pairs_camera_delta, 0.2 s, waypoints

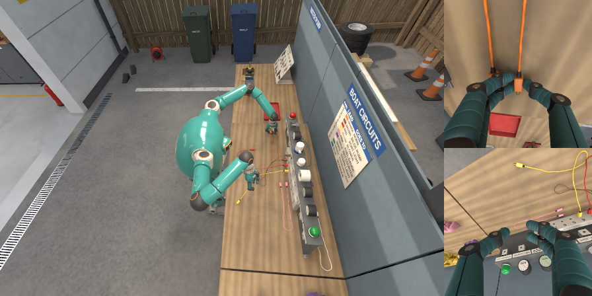R 179 208 1153, 27 67 69, 41 -73 55, 27, tips 0 -22 145, 12 21 146, -12 21 146. L 436 -142 1834, 12 44 89, -99 7 10, 12, tips 0 16 146, 12 -14 147, -12 -13 148. Base. Camera 2197, -7 -62 -78

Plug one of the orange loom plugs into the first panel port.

R: position x=+1 y=-1 z=+0 grip=+1 thumb thumb_x=+0 thumb_y=-1 thumb_z=-1 index index_x=+0 index_y=+1 index_z=-1 middle middle_x=+0 middle_y=+1 middle_z=-1 | L: position x=-1 y=+2 z=+1 rotation rx=+0.0 ry=-0.3 rz=+0.4 grip=-12 thumb thumb_x=+0 thumb_y=-25 thumb_z=-14 index index_x=+0 index_y=+19 index_z=-9 middle middle_x=+0 middle_y=+19 middle_z=-10 | base forward=+0 left=+0 turn_left=+0.0
